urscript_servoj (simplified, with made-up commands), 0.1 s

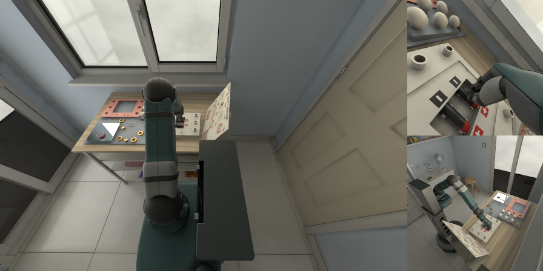R joints 86 48 96 -2 0, 118 -631 796, 0 -2 -100, 7 -100 2, 0, tips 14 41 124, 21 49 125, 4 47 124. Torso joints 583. Base. Head -90 52. Camera -60 99 1528, 0 -62 -79, -100 0 0
servoj([1.5022, 0.8396, 1.6732, -0.0387, -0.0016])
rq_move(255)
set_thumb([0.014, 0.041, 0.124])
set_index([0.021, 0.049, 0.125])
set_middle([0.004, 0.047, 0.124])
set_torso([0.583])
set_base([0.000, 0.000, 0.0000])
set_head([-1.5693, 0.9062])

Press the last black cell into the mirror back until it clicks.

servoj([1.5031, 0.8726, 1.6652, -0.0545, -0.0024])
set_thumb([0.015, 0.047, 0.122])
set_index([0.020, 0.043, 0.123])
set_middle([0.004, 0.046, 0.124])
set_base([0.000, 0.000, 0.0001])
set_head([-1.5665, 0.9065])
